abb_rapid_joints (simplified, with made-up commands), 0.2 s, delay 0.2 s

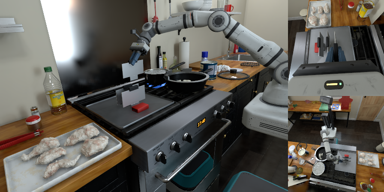R joints -24 47 52 41 66 -77, 697 431 1169, 3 67 -74, 100 -2 2, 13. Torso joints 536. Base. Camera -60 1055 1331, 69 -64 -35, -70 -71 -7
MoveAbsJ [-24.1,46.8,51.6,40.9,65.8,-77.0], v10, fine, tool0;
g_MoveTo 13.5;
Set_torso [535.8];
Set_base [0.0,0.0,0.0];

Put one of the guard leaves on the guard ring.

MoveAbsJ [-14.9,41.6,59.7,44.1,70.5,-87.2], v300, fine, tool0;
g_MoveTo 0.0;
